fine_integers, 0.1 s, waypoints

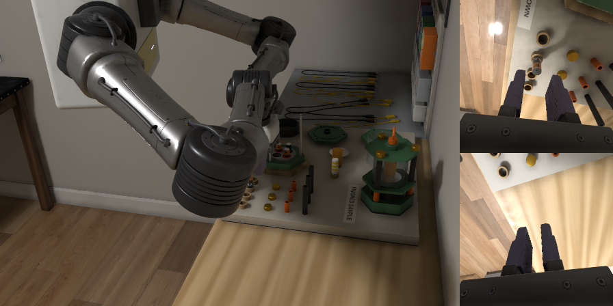R 324 -190 184, 0 0 -100, 94 -34 0, 16. L 308 -42 114, 0 0 -100, 99 -16 0, 30. Base. Camera 339 -1117 728, -6 87 -48, 100 4 -6
32435,-19017,18406,-25652,-18075,28,1567,30845,-4226,11362,-23900,-20349,0,3000,0,0,0

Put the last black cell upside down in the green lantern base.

32463,-19004,18401,-25706,-18014,-5,1567,30843,-4221,10062,-23909,-20400,17,3000,7,28,-2
